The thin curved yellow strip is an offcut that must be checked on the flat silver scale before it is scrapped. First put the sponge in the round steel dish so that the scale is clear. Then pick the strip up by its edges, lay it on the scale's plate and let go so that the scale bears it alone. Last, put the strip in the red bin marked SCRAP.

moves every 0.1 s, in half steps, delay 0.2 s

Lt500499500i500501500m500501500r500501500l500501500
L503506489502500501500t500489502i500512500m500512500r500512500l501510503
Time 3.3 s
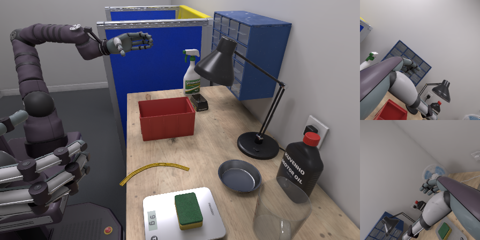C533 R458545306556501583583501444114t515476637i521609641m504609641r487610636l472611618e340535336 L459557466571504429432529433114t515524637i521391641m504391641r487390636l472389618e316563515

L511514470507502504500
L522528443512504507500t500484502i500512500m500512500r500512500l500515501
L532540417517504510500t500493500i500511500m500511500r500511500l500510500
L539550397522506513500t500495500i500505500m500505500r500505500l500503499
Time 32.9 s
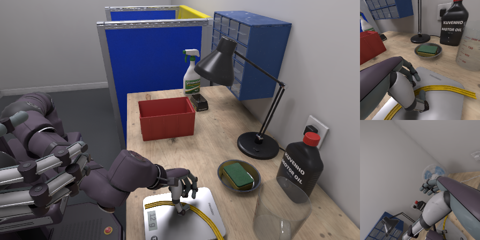C533 R458545306556501583583502444114t515476637i521609641m504609641r487610636l472611618e339535336 L510644350541588478454500411014t515479622i516437623m506465579r491468570l478468562e390586379

hold
L499508502
hold
Lt501495500i501505500
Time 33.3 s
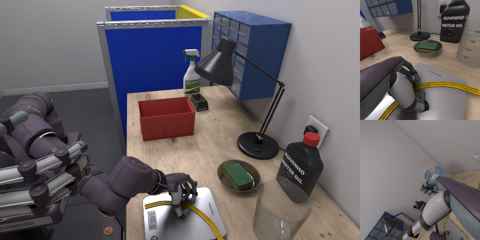C533 R458545306556501583583502444114t515476637i521609641m504609641r487610636l472611618e339535336 L510648350542588478454500411014t515479621i516437623m506465579r491468570l478468562e390588378

hold
hold
Li500505500
hold
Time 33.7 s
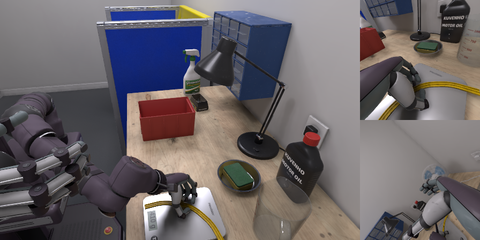C533 R458545306556501583583502444114t515476637i521609641m504609641r487610636l472611618e339535336 L510648350542588478454500411007t517475621i517441622m506465579r491468570l478468562e390588378

Lt499503500i500505500
Li500505500
hold
Li500505501
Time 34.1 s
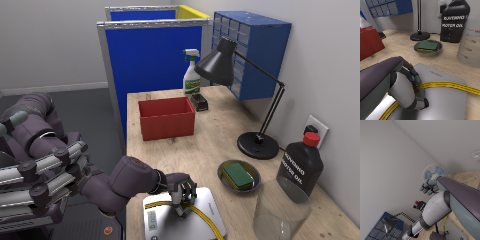C533 R458545306556501583583502444114t515476637i521609641m504609641r487610636l472611618e339535336 L510648350542588478454500411006t516476621i517446622m506465579r491468570l478468562e390588378

Li500505501
hold
hold
Lt500497500i500502499r500500499l500500499
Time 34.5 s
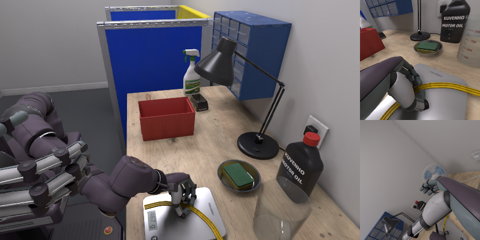C533 R458545306556501583583502444114t515476637i521609641m504609641r487610636l472611618e339535336 L510648351542588478454500411005t516478621i517451623m507465579r491468570l478468562e390588378

Lt500495500i501503498m500500496r500500496l500500497
L498500501
L498494501i501504498m500500496r500500496l500499497
L499488502m500500496r500499496l500499497
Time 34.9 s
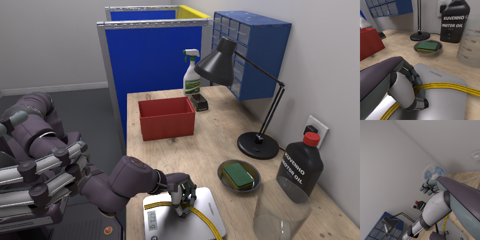C533 R458545306556501583583502444114t515476637i521609641m504609641r487610636l472611618e339535336 L510648350542588478454500411002t516475622i518450623m507465576r491468567l478468560e390588378

L501482502m500500496l500499497
L499474502t500499499m500500496r500499497l500499497
L499468502t500500499i500504498m500499498r500499498
L499460502m500499500r500499500
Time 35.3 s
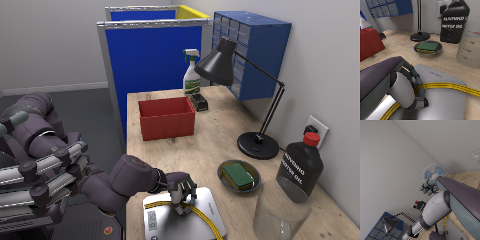C533 R458545306556501583583502444114t515476637i521609641m504609641r487610636l472611618e339535336 L510646350541588478454500411002t516474622i518450623m507465571r491467563l478467556e390587379

L498454501l500500501
L499458502r500500501
hold
hold
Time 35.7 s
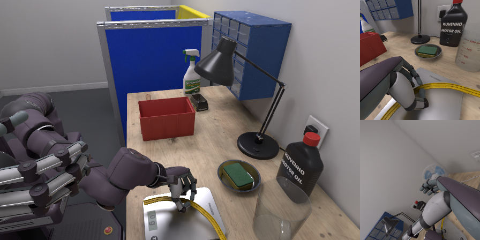C533 R458545306556501583583502444114t515476637i521609641m504609641r487610636l472611618e339535336 L510639350541588478454500411003t516475622i517450623m507464571r491466562l477466556e390584380

hold
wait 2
Le501496504
Le505484511
Le511476518
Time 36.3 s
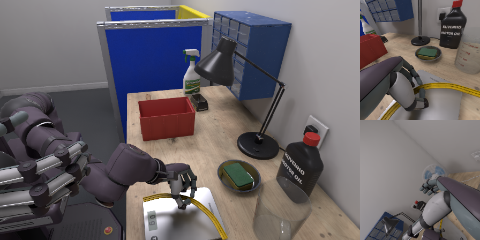C533 R458545306556501583583502444114t515476637i521609641m504609641r487610636l472611618e339535336 L510638350541588478454500411003t516475622i517450623m507464571r491466563l477466557e390583380

Le514470523
L497488511502500499500
L496470524504500501500
L491448544507498504500
